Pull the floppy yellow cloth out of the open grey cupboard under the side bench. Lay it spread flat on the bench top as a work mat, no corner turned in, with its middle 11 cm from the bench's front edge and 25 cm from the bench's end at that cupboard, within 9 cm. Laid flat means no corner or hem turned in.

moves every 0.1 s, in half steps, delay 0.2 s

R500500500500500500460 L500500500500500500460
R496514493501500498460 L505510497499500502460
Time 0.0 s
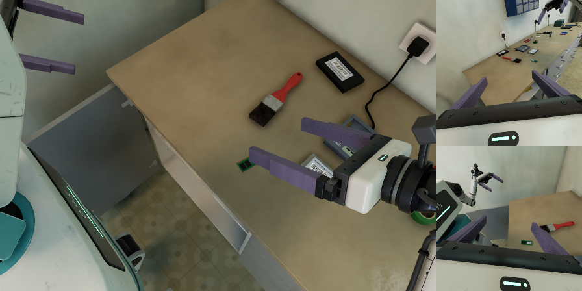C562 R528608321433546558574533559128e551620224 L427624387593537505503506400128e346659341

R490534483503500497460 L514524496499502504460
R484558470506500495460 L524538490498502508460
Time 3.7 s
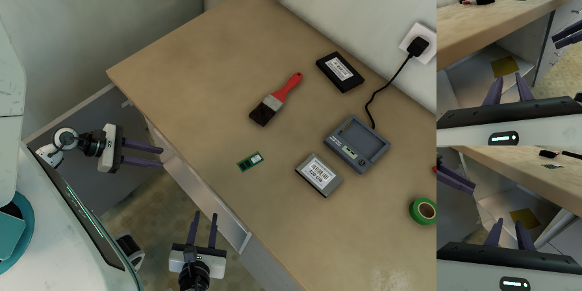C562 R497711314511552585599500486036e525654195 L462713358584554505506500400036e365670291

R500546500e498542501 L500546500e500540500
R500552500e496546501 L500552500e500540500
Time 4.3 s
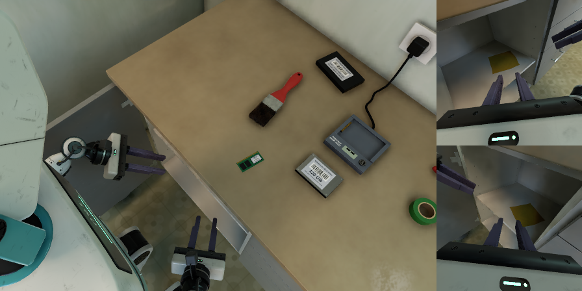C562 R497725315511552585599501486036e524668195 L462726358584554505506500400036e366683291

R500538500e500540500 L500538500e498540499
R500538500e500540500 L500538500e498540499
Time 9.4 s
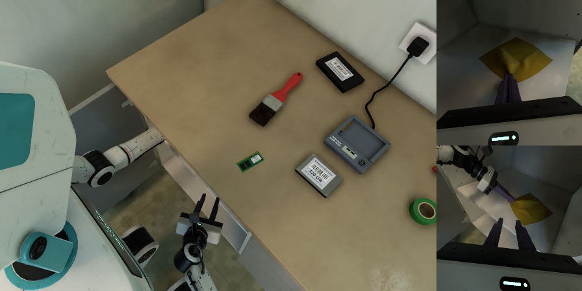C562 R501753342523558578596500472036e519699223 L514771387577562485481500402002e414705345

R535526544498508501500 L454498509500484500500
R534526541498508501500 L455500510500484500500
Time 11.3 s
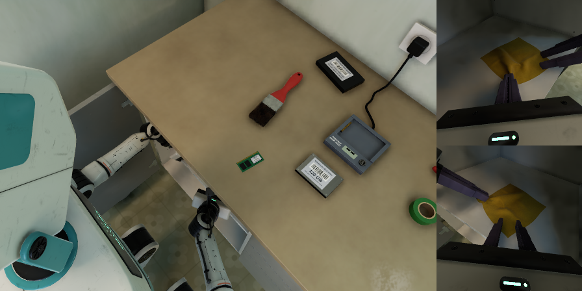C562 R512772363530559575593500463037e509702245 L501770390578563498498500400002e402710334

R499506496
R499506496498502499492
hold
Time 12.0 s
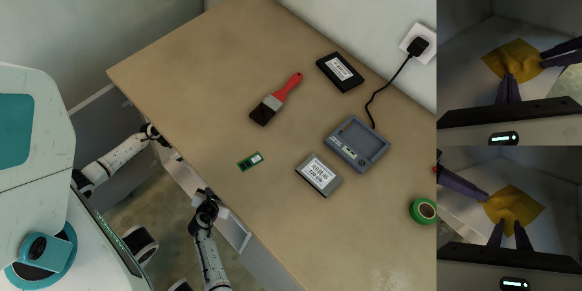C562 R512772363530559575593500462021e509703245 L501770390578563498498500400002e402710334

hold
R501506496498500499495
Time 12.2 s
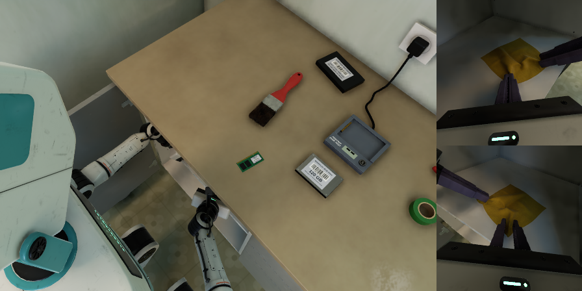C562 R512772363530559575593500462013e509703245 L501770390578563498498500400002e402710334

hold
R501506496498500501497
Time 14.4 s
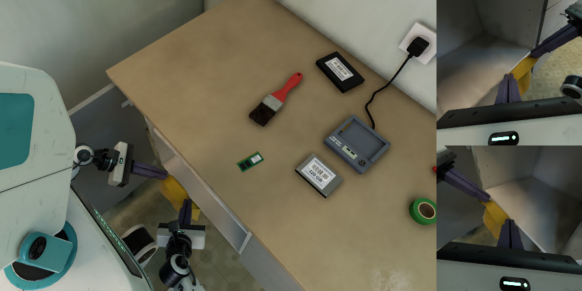C562 R481738332504558581600500495002e525694219 L462738354581558499498500400002e361701295

L500502500
hold
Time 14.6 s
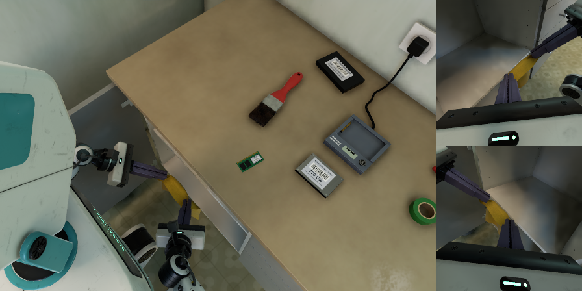C562 R481738332504558581600500495002e525694219 L462738354581558498498500400002e361701295

R500500500
hold
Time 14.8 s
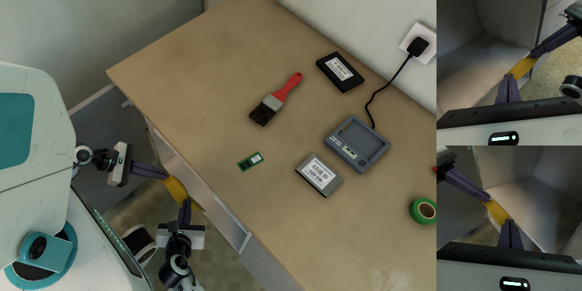C562 R481738332504558581600500495002e525694219 L462738354581558498498500400002e361701295

R500496500 L500494500
R500484500e502484501 L500482500e502486501
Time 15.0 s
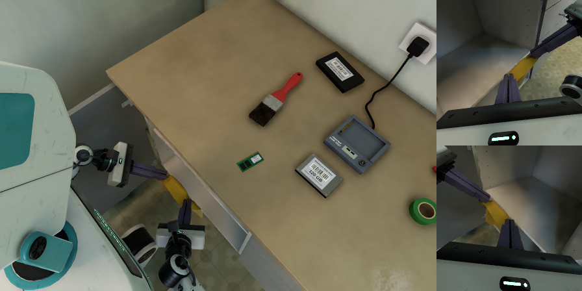C562 R481738332504558581600500495002e525694219 L462738354581558498498500400002e361701295

R500470500e500466500 L498470501e502468501
R500458500e500456500 L500460500e502458501
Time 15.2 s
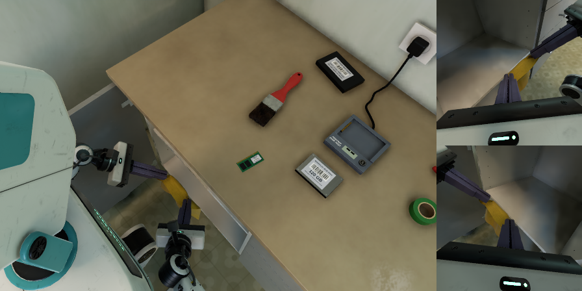C562 R481737332504558581600500495002e525693219 L462736354581558498498500400002e361700295

R500450500e502456501 L500452500e499458502
R501450498e504456501 L500450500e499460502
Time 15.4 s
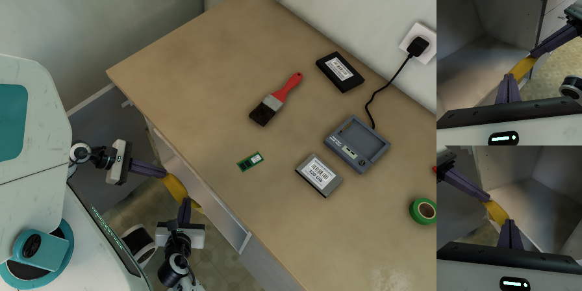C562 R481732332504558581600500495002e525688219 L462732354581558498498500400002e361695295

R501456498e502458501 L498456499e500460500
R500460500e500460500 L500460500e500460500
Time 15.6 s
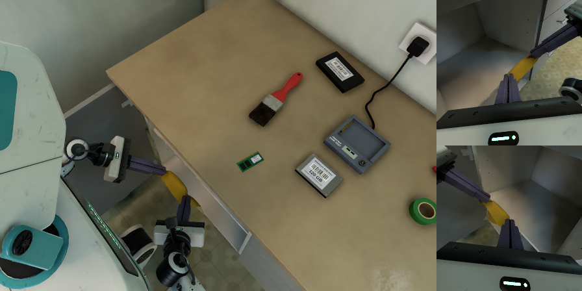C562 R481726332504558581600500495002e526683219 L462726354581558498498500400002e361690296

R500462500e500460500 L500460500e500460500
R500462500e500460500 L499460502e500460500
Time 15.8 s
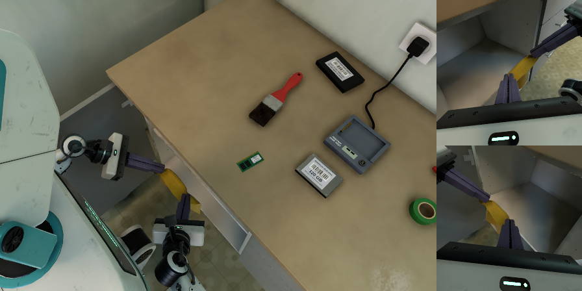C562 R481722332504558581600500495002e526679219 L462722354581558498498500400002e361686296

R500460500e500460500 L500460500e500460500
R500462500e500460500 L500462500e500460500
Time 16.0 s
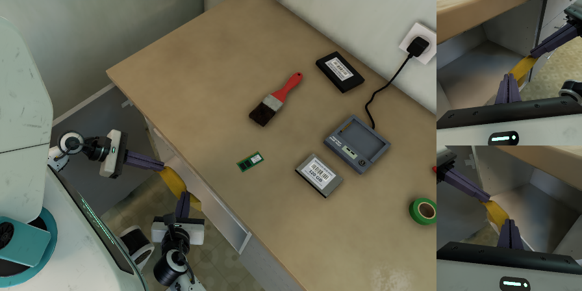C562 R481717332504558581600500495002e526674219 L462717354581558498498500400002e361682296

R500462500e500460500 L500462500e500460500
R500462500e501460498 L500462500e502460501
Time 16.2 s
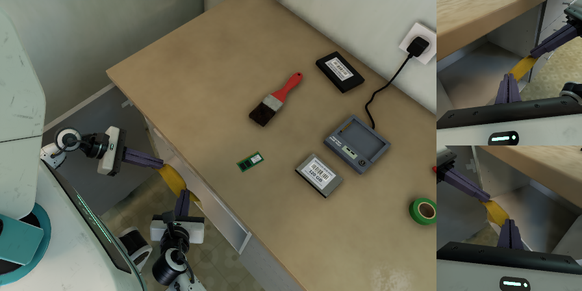C562 R481713332504558581600500495002e526670219 L462713354581558498498500400002e361677296

R500460500e501460498 L500460500e502460501
R500462500e499460498 L500464500e502460499
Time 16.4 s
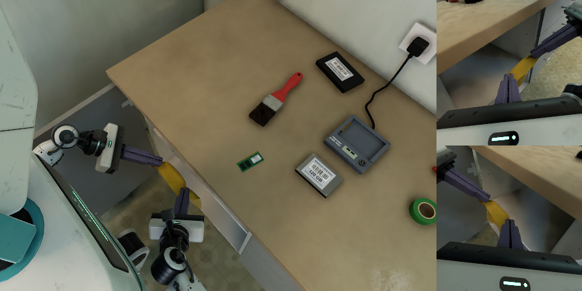C562 R481708332504558581600500495002e525666219 L462708354581558498498500400002e361673296

R500472500e497462497 L499472502e502460499
R500486500e499476498 L500486500e502476499
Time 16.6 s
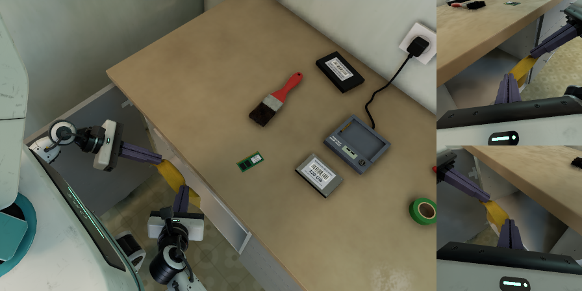C562 R481704332504558581600500495002e525661219 L462704354581558498498500400002e361668295

Re501492498
R501500498
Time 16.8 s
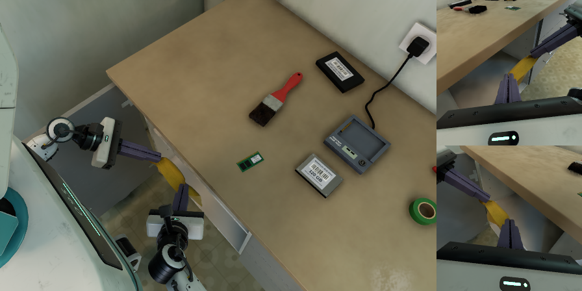C562 R481703332504558581600500495002e525658219 L462703354581558498498500400002e362665295

hold
hold
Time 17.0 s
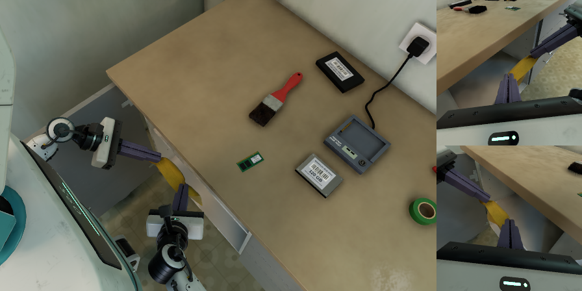C562 R481703332504558581600500495002e525658219 L462703354581558498498500400002e362665295

hold
hold
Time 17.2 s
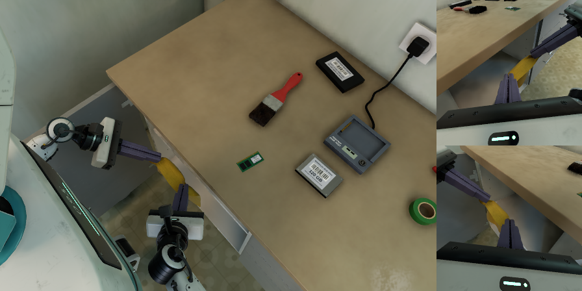C562 R481703332504558581600500495002e525658219 L462703354581558498498500400002e362665295

hold
R490474507500496500500 L490474507500502500500
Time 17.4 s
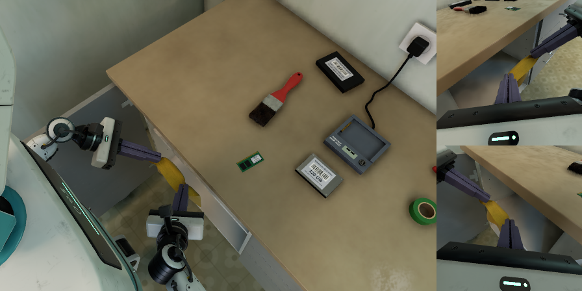C562 R481703332504558581600500495002e525658219 L462703354581558498498500400002e362665295

R479446515 L477446514499504498500
R469422520502494499500 L467424520499508496500
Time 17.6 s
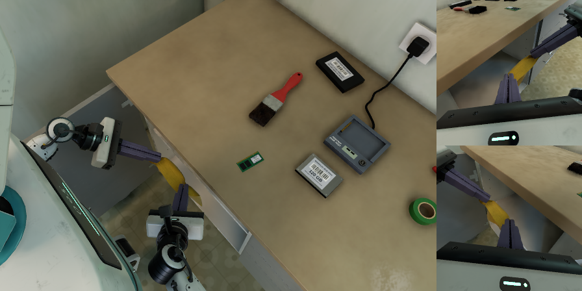C562 R480701333503558581600500496002e525658220 L461701355582558498497500400002e361665296

R466408525502494499500 L466408525499508496500e471496550
R473400530502494501500 L473400530499508496500e478500560
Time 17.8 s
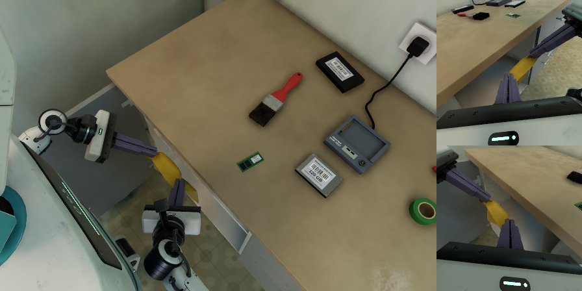C562 R477693335502558582600500498002e526658224 L458693357582557496495500400002e357664300

R481398530502494501500 L482398532501506496500e485504575
R493396531504496499500 L492396533501504496500e493504588
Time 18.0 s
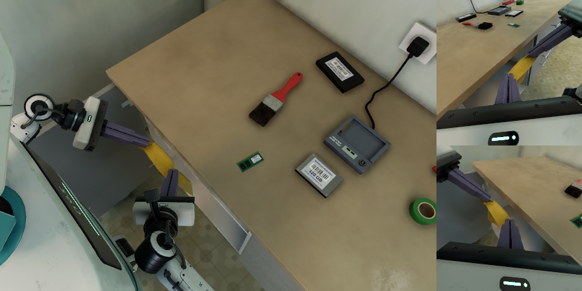C562 R473679339500557582600500500002e527657232 L454679361583555493491500400002e355664307

R503396534 L503396534501504498500e503502605
R512398537 L512396537
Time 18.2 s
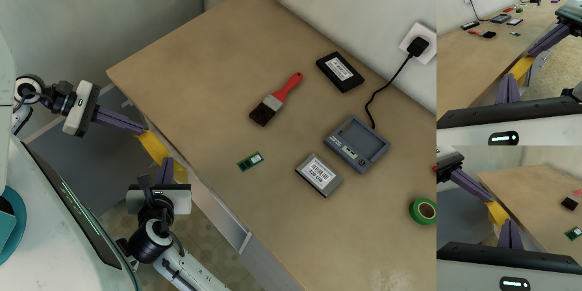C562 R473670342499556583600500501002e529655240 L453670363583555492490500400002e354665316

R518400539502500501500 L520398539
R524400538e514454560 L526402541
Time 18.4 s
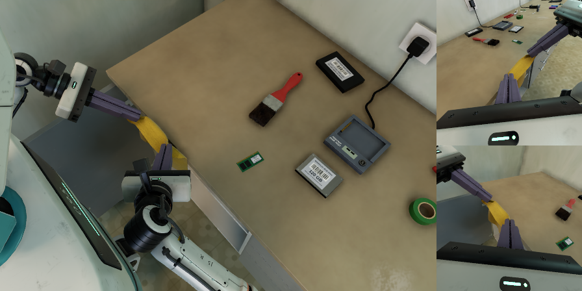C562 R474656347499555583600500501002e530650248 L455656368583555491489500401002e355664330

R531404542502502501500e511452555 L531406544
R539414551e513448548 L541412553
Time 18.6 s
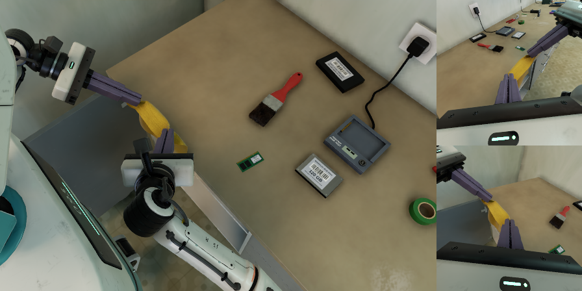C562 R476648350499555584600500501002e532645255 L457648372583555491489500401002e357661344

R547422560502502499500e514448539 L547422560499498498500
R555436568502502499500e510454530 L555436568499494498500
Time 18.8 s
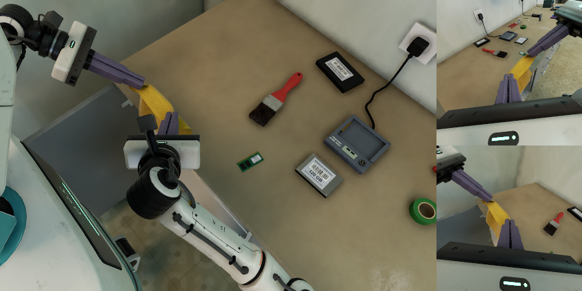C562 R482636357500555584600500501002e533639260 L463636379583555491489500401002e361656358

R560450574502504501500e507460525 L561450576501492498500
R566464580502504501500e504468522 L566466582501492496500
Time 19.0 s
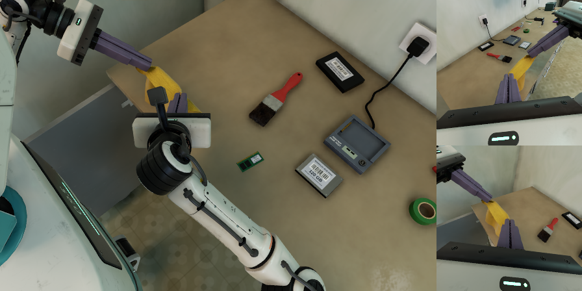C562 R488630364501554584600500499002e534634264 L469629386583555492491499400002e364649369

R570478583502504499500e500474521 L569478585501492496500
R572490583502504499500e496478520 L571492585501492496500
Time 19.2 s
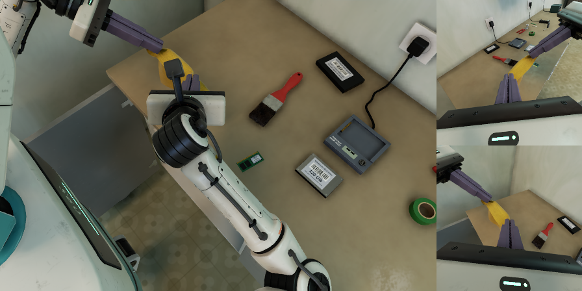C562 R493627371501554584600500498002e535630267 L474627393584555494493499400002e369643376

R574500584502504501500e494482519 L571502585501492496500
R574508584500504500500e488484526 L573510586501492496500
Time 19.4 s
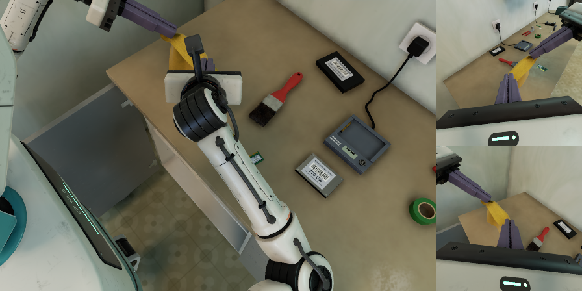C562 R501625380503554584600500497002e535627269 L482625402584554496495499400002e375640381

R572516583501504498500 L572518583502490499500
R562530574501504498500 L562532574502490499500
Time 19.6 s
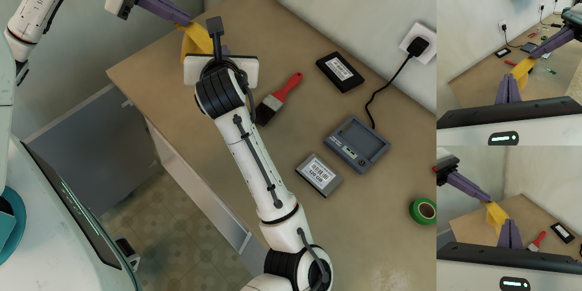C562 R509626389503554584600500496002e533625272 L490626411585553498498499400002e383638384

R548546558500504500500 L548546558502492501500
R518564524498504499500 L518564524501494502500e512524487
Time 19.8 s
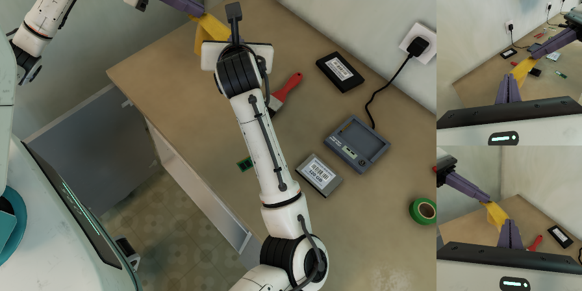C562 R516628398504555584600500495002e531623276 L496628420585553501501499400002e389637385

R486578490496502499500 L488578490503496505500e476538474
R466576467 L466578467501498504500e449540467
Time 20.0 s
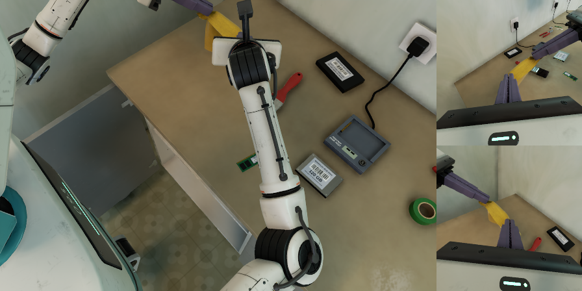C562 R518635401505555583600501494002e530625277 L499635423584554503503499400002e391639384

R456570458498498499500 L456570458499500504500e438534463
R451564454 L451564454499500504500e434528462
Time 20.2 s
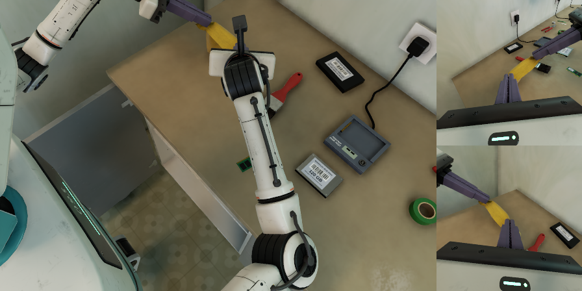C562 R515643398506556583600500493002e530630274 L495643420583555504505500400002e386644381

R449562454496498499500 L449560452e431526457
R447556453 L447556451e432522453
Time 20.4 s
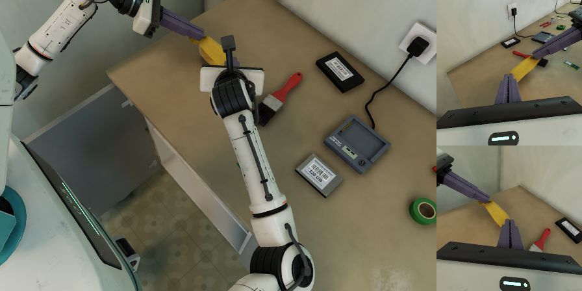C562 R508652392505556582600500494002e529636270 L489652414583556504505500400002e378647376

R447554451 L447554453499500502500e433520449
R446554451499498502500 L447554453499498502500e437518444
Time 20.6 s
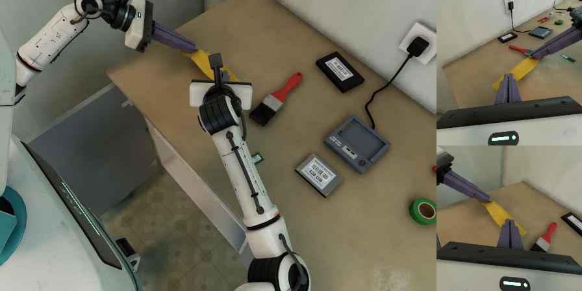C562 R504656388505557582600500494002e528641267 L484656410583556504505500400002e370650371

R447552451 L447552451e443516440
R454544458498498499500 L454544458
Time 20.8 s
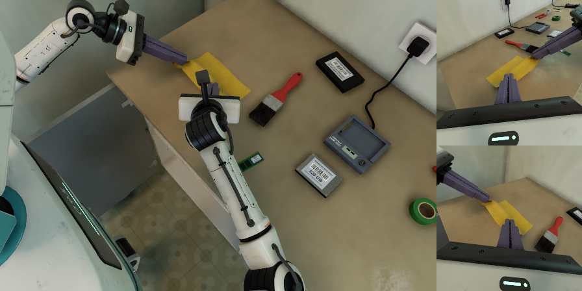C562 R496664381504557582600500495002e527646263 L477663403582556505506500400002e363652365

R462538466 L462538466499500502500
R469532472 L469532472
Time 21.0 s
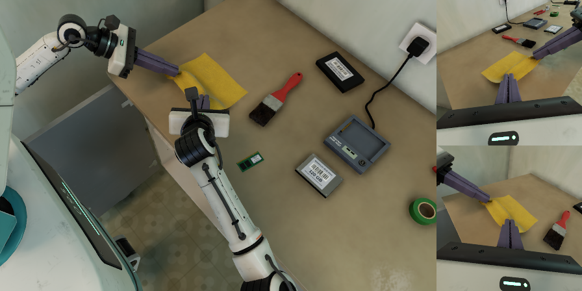C562 R492667378504557582600500495002e525649260 L473667400582556505506500400002e358653359

R470528475 L472528475
R472524475 L472524475
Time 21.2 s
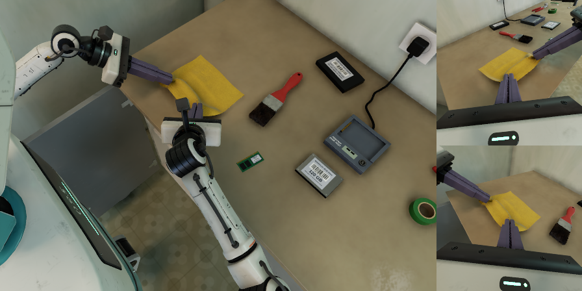C562 R489671375504558582600500495002e524652258 L469671397582557505506500400002e354654354

R472524475e484522483 L472524475
R474522476e484522483 L474522476
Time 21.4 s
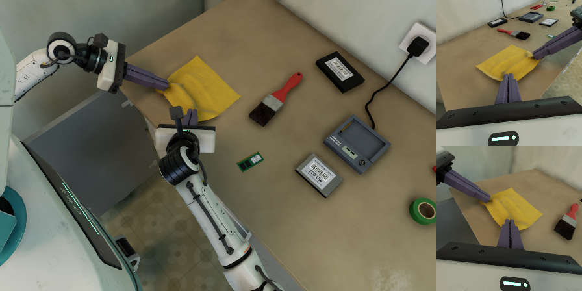C562 R485674371504557582600500495002e523654256 L465674393582557505506500400002e351654350

R475518478e487516486 L477518479
R485510485e494508492 L485512487
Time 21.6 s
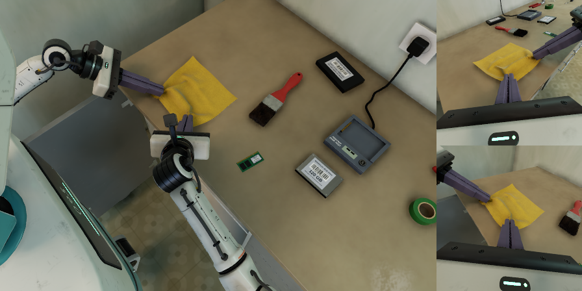C562 R482676369504558582600500495002e521657254 L463676391582557505506500400002e349655346

Re499502498
hold
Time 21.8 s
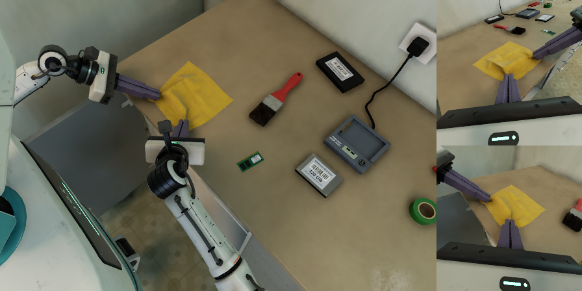C562 R481677368504557582600500495002e520658253 L461677390582557505506500400002e347654343

hold
R502504501498500499540 L500504500499500502540
hold
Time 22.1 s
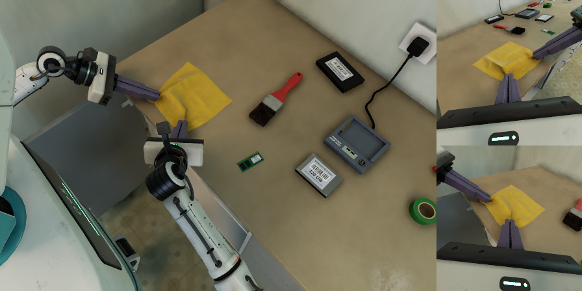C562 R481677368504557582600500496002e520658253 L461677390582557505506500400002e347654343

hold
hold
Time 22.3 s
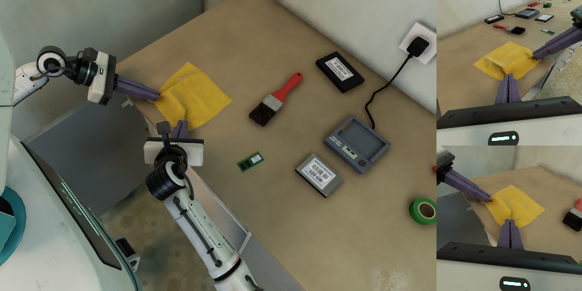C562 R481677368504558582600500496015e520658253 L461677390582557505506500400002e347654343

hold
hold
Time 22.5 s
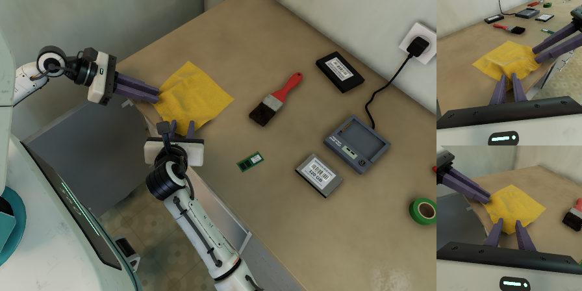C562 R481677368504558582600500495042e520658253 L461677390582557505506500400038e347654343

R500504500 L498502501
R501504496 L495504503
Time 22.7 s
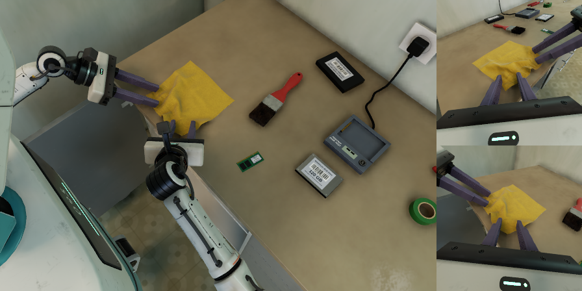C562 R481677368504558582600500495042e520658253 L461677390582557505506500400042e347654343

R502504492 L493504504
R505504489 L491502504
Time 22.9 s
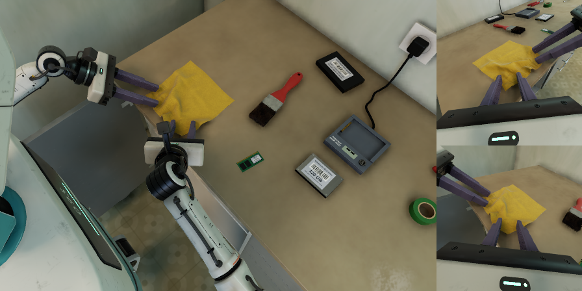C562 R481677367504558582600500496042e520658253 L461677390582557505506500400042e347654343

R505504489 L490502505
R505504491 L492504506
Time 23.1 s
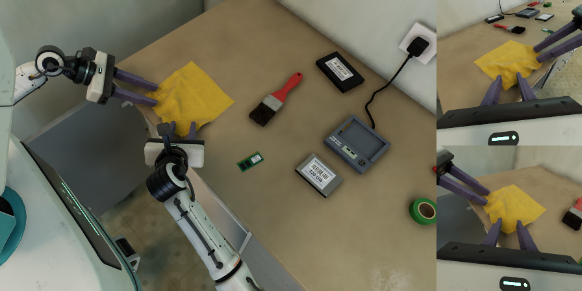C562 R481677366504558582600500496042e521658252 L460677390582557505506500400042e346654342

R502492492 L493490504
R502468492 L493468504
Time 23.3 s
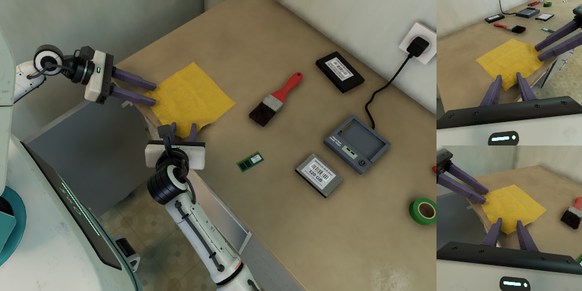C562 R482677365504557582600500496042e521658251 L459677391582557505506500400042e346654342

R508440486500498500500 L486440506
R517420471e532474499 L471420513
